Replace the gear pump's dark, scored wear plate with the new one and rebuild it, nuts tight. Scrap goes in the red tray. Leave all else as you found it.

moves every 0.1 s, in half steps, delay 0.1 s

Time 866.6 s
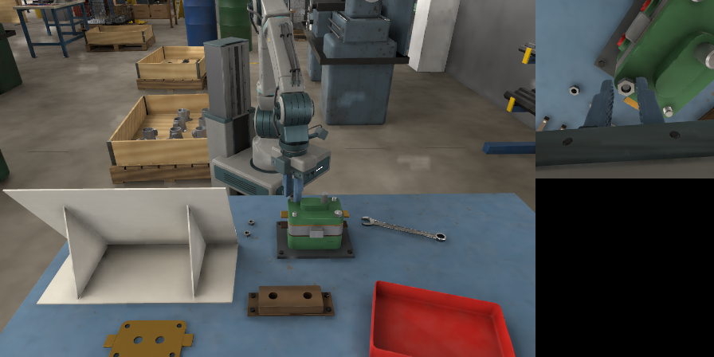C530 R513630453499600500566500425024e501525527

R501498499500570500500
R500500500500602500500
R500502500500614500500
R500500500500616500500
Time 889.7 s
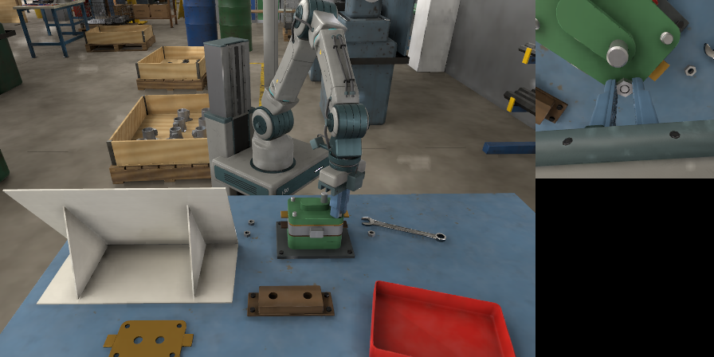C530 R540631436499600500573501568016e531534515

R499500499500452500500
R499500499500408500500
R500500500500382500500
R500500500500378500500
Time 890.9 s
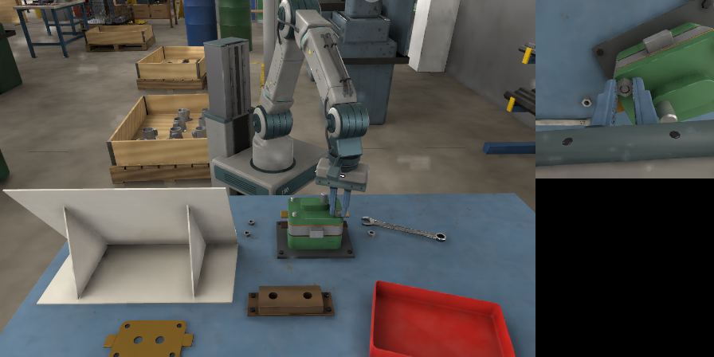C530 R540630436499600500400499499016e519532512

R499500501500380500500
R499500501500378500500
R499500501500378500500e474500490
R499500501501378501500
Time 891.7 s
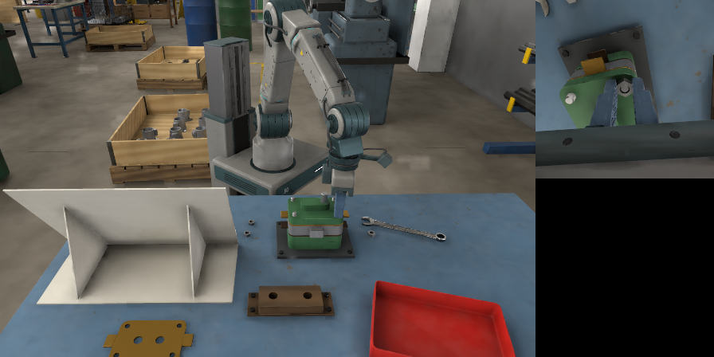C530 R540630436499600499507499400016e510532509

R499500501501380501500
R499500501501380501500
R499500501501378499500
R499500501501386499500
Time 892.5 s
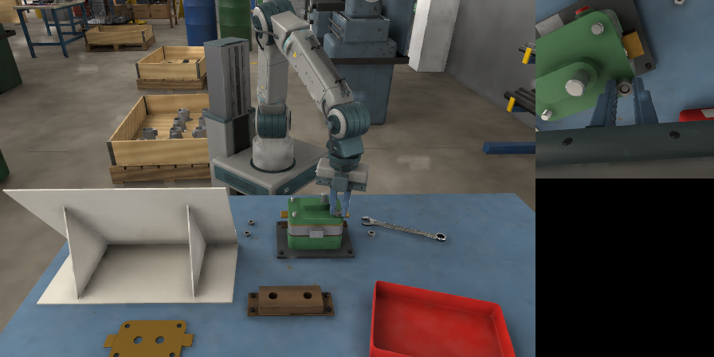C530 R539630436499600500596501471016e505533507

hold
hold
R499500501500502500510
R499500501500502500508
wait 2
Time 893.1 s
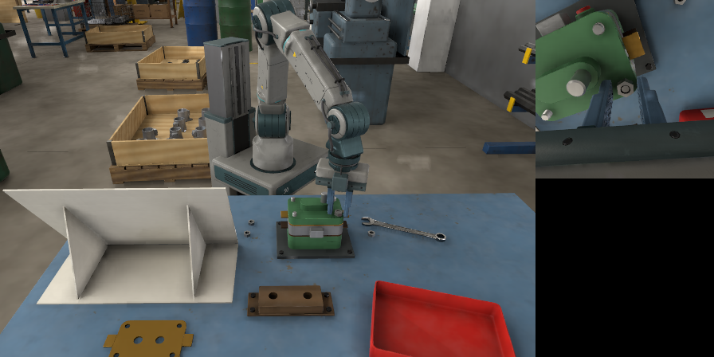C530 R539630436499600500596501471024e504533507

R503500500500508500500
R501500499500548500500
R500500500500592500500
R500500500500616500500
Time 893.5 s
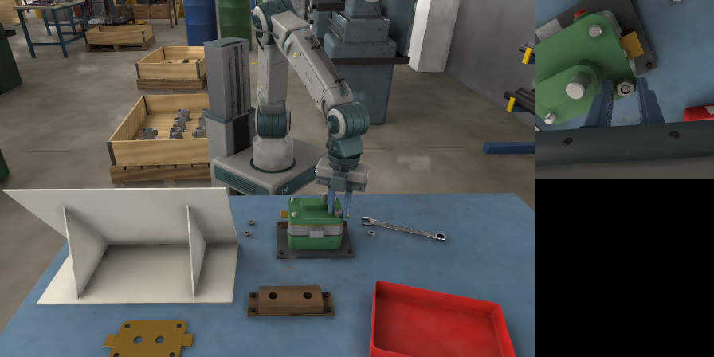C530 R539630436499600500587501450024e506533508

R500500500500622500500
R500500500500622500500
R500500500500622500500
R500500500500622500500
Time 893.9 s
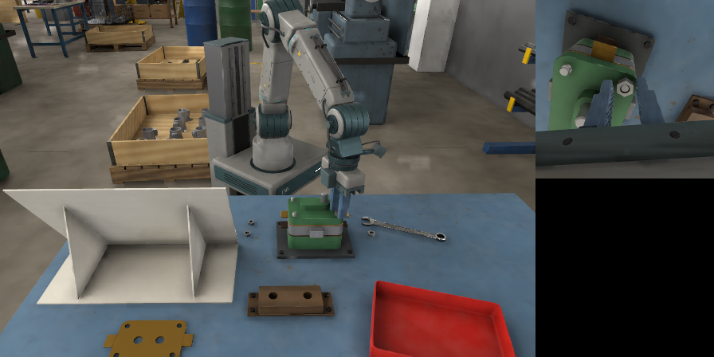C530 R539630436499600500518500402024e511532510

R500500500500620500500
R500498500500620500500
R500498500500622500500
R500500500500622500500
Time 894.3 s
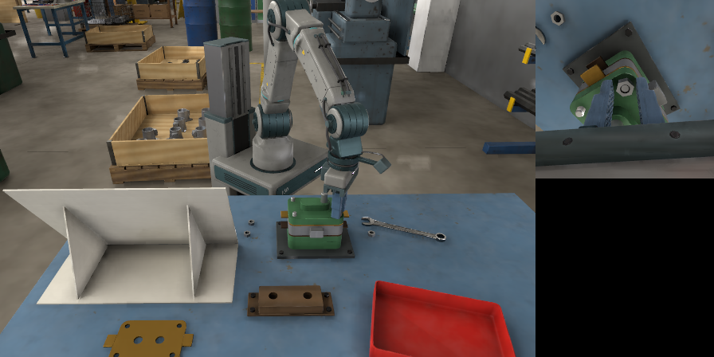C530 R539630436499600499428499431024e515532511

R500500500500620500500e511502502
R500500500500620500500
R499500499500622500500
R500500500500622500500
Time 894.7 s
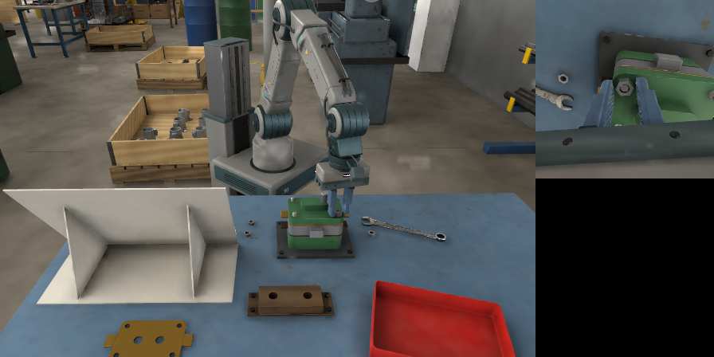C530 R539630436499600499401499511024e518532512

R500500500500620500500
R500500500500620500500
R500500500500622500500
R500500500500622500500
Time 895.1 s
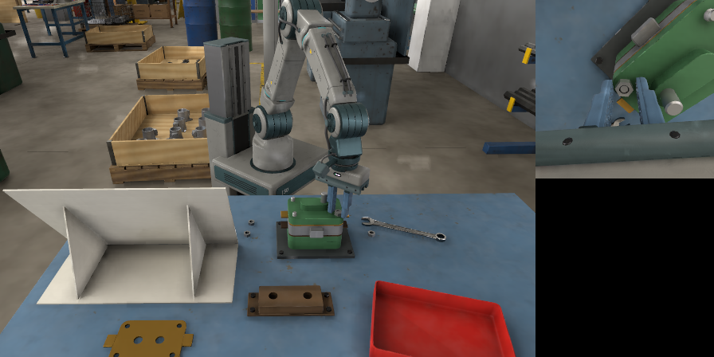C530 R539630436499600500435500576024e523532513

R500500500500620500500
R500500500500620500500
R500500500500622500500
R500500500499622501500
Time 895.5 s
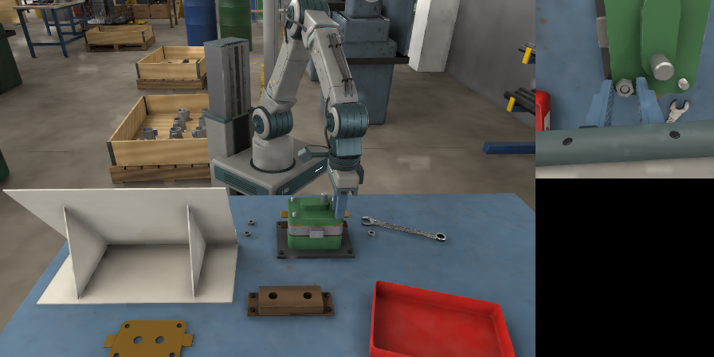C530 R539630436499600500517500599024e527533515

R500500500499614501476
R500500500499572499500
R500500500499528499500
hold
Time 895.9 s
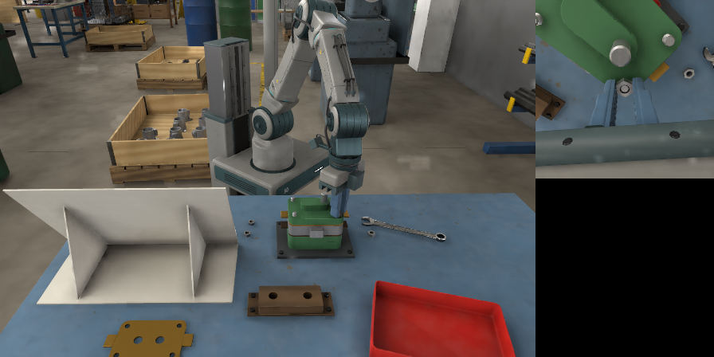C530 R540630436499600499573501568016e531533516

R499500499500492500500
R499500499500452500500
R499500499500408500500
R500500500500386500500
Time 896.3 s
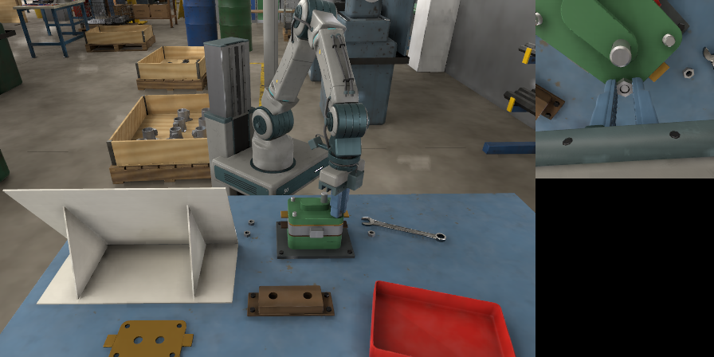C530 R540630436499600500548501588016e529533515

R500500500500382500500
R500500500501380501500
R500500500500380500500
R500500500500382500500
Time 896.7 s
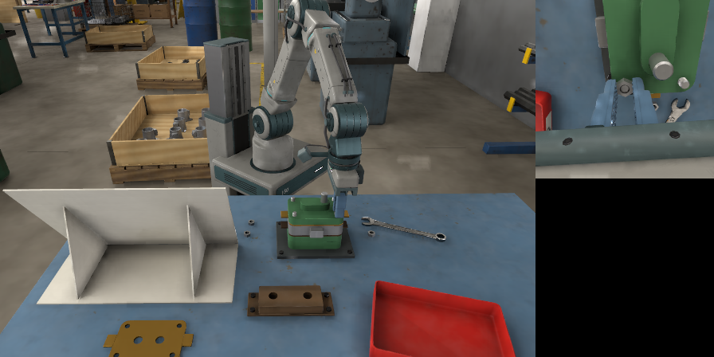C530 R539630436499600500465500594016e524532514

R500500500500382500500
R500500500500380500500
R500500500500380500500
R500500500500382500500
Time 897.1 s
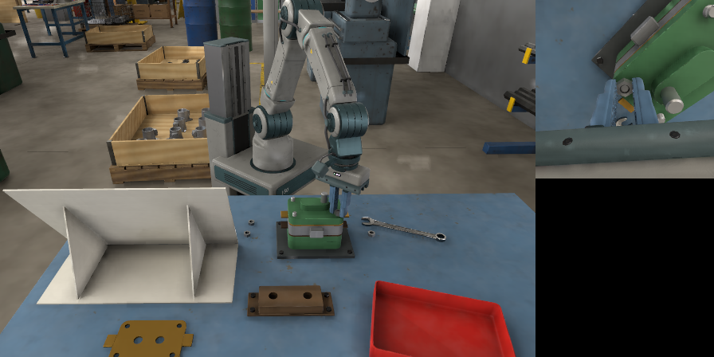C530 R540630436500600500410500545016e520532513

R499500501500382500500e475498491
R499500501500380500500
R499500501500380500500
R499500501500382500500
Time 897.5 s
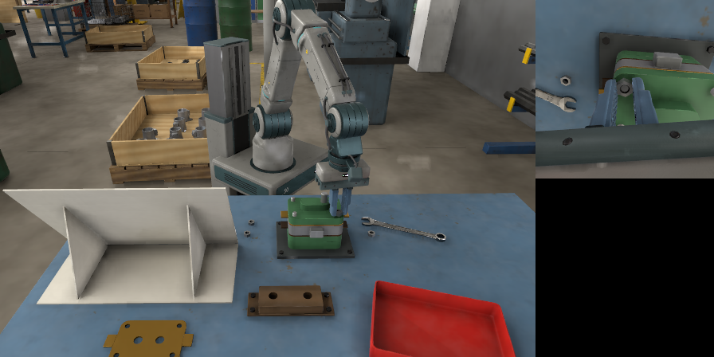C530 R540630436500600500408499461016e516532511

R499500501500382500500
R499500501500382500500
R499500501501380501500
R499500501501380501500
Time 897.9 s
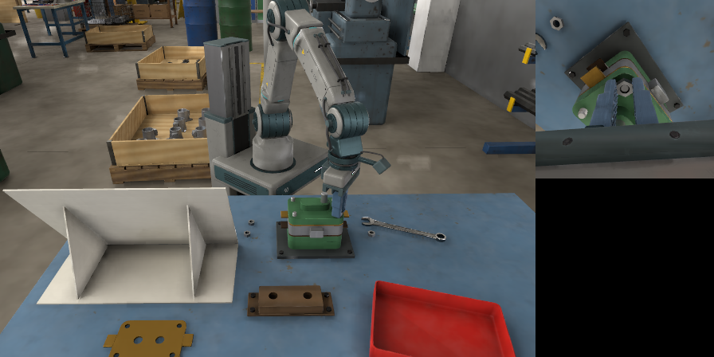C530 R540630436499600500479500402016e512532510

R499500501500382500500
R499500501500382500500
R499500501500388500500
R499500501500428500500
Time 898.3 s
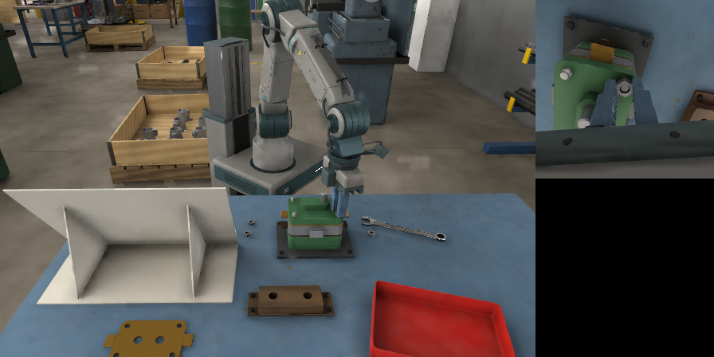C530 R540630436499600500551500414016e508532509

hold
R499500501500496500500
hold
hold
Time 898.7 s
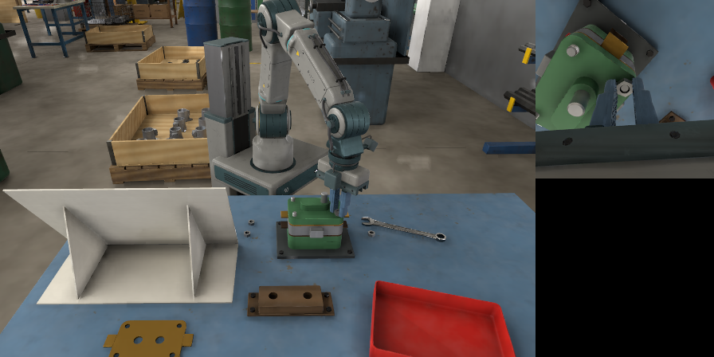C530 R540630436499600500568500427016e508532508

R499500501500502500510
R499500501500502500508
hold
hold
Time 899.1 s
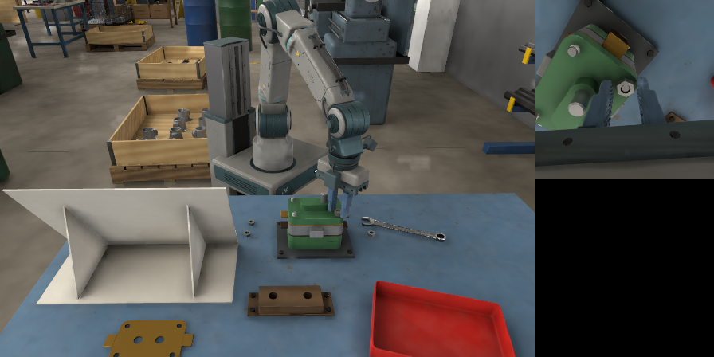C530 R539630436499600500568500427024e508532509

R501500499500508500500
R500500500500546500500
R500500500500590500500
R501500501500612500500
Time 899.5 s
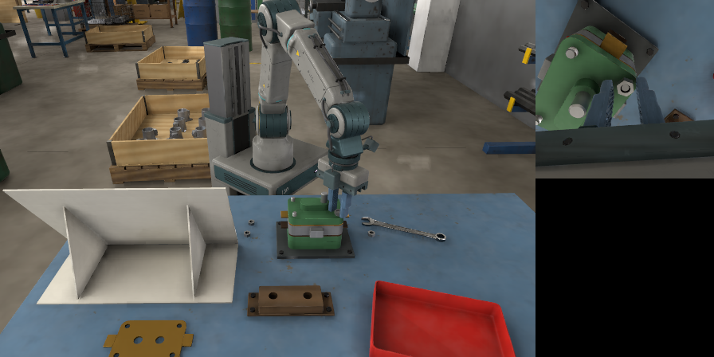C530 R539630436499600500551500414024e509532509

R501500499500616500500
R500500500500616500500
R500500500500616500500
R500500500500616500500
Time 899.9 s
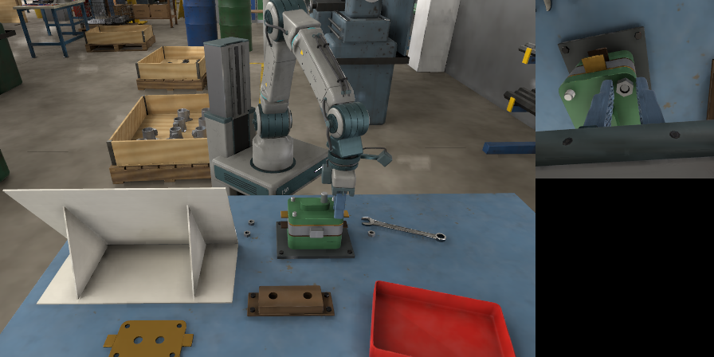C530 R539630436499600500470500405024e513532511

R500498500500616500500e512500505
R500498500500616500500
R500500500500616500500
R500500500500616500500
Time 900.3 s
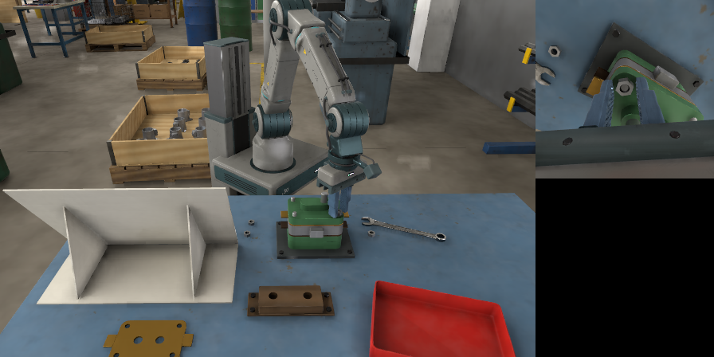C530 R539630436499600500409499458024e516532512

R500500500500616500500
R500500500500616500500
R500500500500618500500
R500500500500616500500
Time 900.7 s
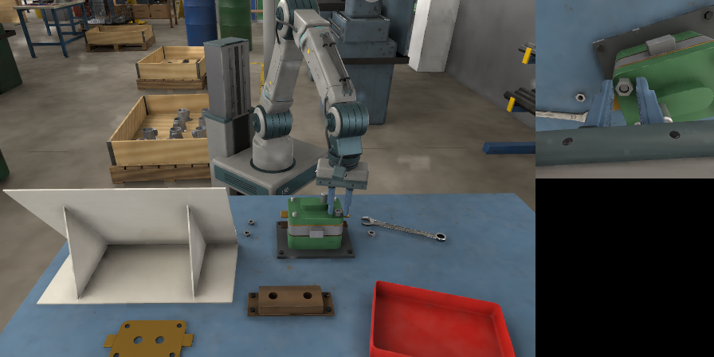C530 R539630436499600500408499539024e521532513

R500500500500616500500
R500500500500616500500
R500500500500616500500
R500500500500616500500
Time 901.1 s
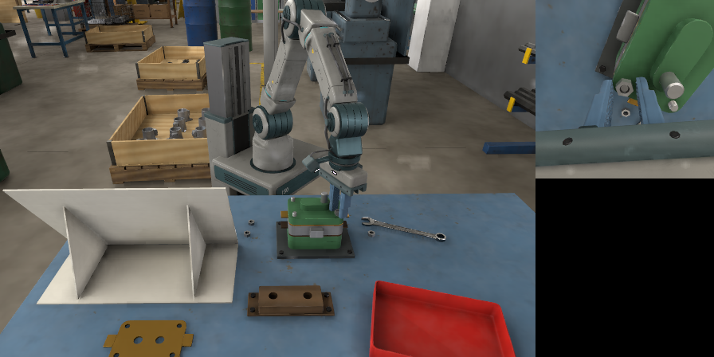C530 R540630436499600500468500595024e525532514

R499500499499608501476
R500500500499570501500
R500500500499528499500
hold
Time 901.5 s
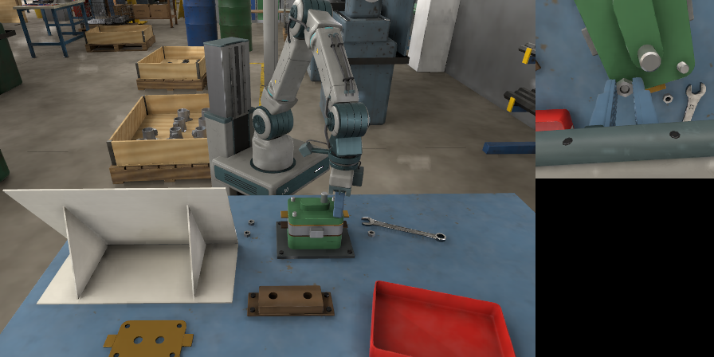C530 R539630436499600500529501596016e528533515

R500500500500492500500
R500500500501452501500
R500500500500410500500
R500500500500388500500
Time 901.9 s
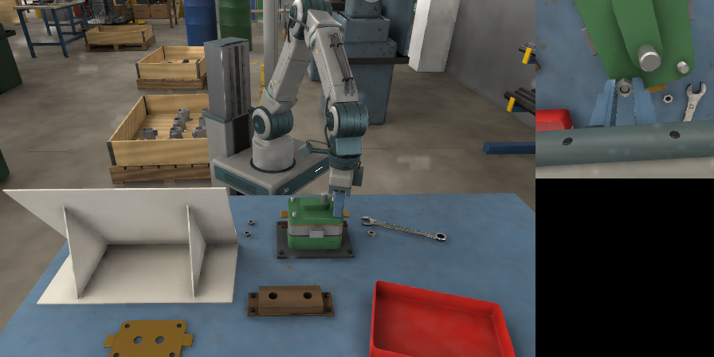C530 R539630436499600499498501600016e526533515

R500500500500384500500
R500500500500384500500
R500500500501384501500
R500500500501384501500
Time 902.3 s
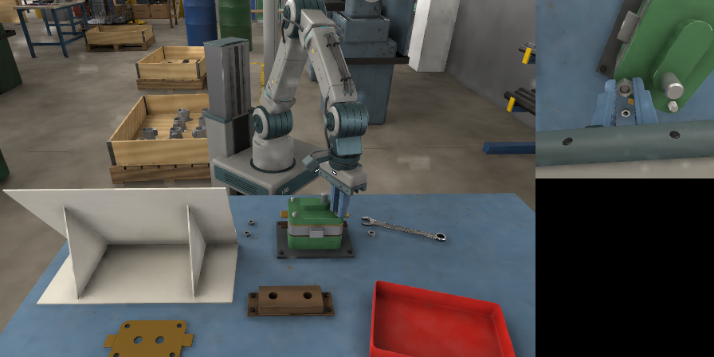C530 R539630436499600499425500566016e522532513

R500500500500384500500
R499500501500384500500e474498493
R499500501500384500500
R499500501501384501500
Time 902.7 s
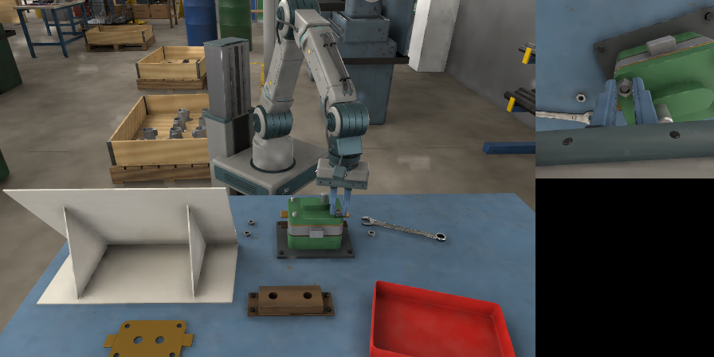C530 R540630436499600499400499498016e517532512

R499500501501384501500
R499500501501384501500
R499500501500384500500
R499500501500384500500
